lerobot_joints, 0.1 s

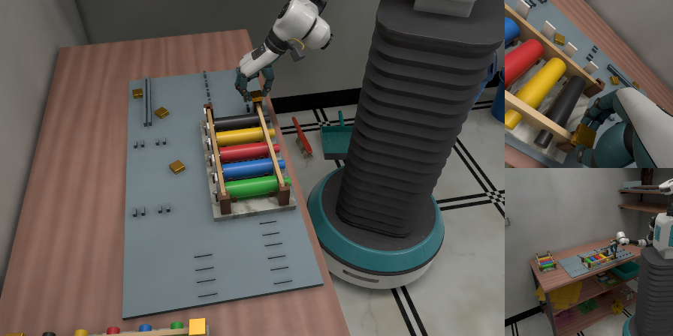R joints -13 35 127 0 -102 71, 319 -412 928, -7 2 -100, 50 -87 -5, 24, tips 15 27 124, 23 66 125, 6 66 125, -10 43 56, -22 42 51. Torso joints 408. Base. Camera 1183 -110 1621, -64 -23 -73, -34 94 -1
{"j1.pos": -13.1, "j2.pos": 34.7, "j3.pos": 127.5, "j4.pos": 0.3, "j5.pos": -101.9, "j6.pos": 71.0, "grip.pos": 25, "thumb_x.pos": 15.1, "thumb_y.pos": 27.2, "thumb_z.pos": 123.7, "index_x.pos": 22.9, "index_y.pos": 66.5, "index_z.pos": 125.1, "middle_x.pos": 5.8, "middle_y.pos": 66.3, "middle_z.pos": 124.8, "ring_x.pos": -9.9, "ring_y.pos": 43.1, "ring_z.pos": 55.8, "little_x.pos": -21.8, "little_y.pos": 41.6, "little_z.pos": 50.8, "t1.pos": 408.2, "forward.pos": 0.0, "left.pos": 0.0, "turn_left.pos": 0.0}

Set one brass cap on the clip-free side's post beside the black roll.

{"j1.pos": -12.8, "j2.pos": 34.1, "j3.pos": 127.0, "j4.pos": -0.1, "j5.pos": -101.9, "j6.pos": 70.5, "grip.pos": 10, "thumb_x.pos": 17.1, "thumb_y.pos": 49.6, "thumb_z.pos": 116.3, "index_x.pos": 22.1, "index_y.pos": 55.0, "index_z.pos": 121.9, "middle_x.pos": 5.5, "middle_y.pos": 55.4, "middle_z.pos": 120.8, "ring_x.pos": -10.2, "ring_y.pos": 42.5, "ring_z.pos": 56.1, "little_x.pos": -21.3, "little_y.pos": 41.2, "little_z.pos": 51.1, "t1.pos": 408.1, "forward.pos": 0.0, "left.pos": 0.0, "turn_left.pos": 0.0}
